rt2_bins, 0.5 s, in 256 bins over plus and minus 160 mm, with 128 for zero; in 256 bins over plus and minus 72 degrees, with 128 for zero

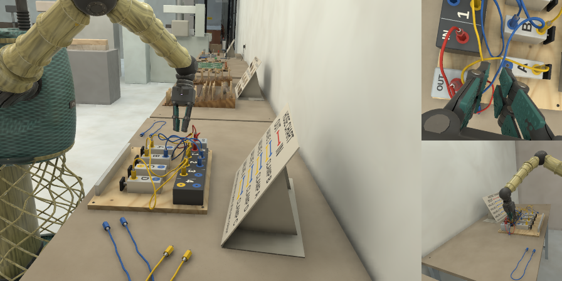R 653 -148 124, -7 -38 -92, -98 18 0, 18. Base. Camera 747 -1374 501, 2 94 -33, 100 -1 3

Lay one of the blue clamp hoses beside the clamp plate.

0 131 131 105 123 129 128 214 128 128 128
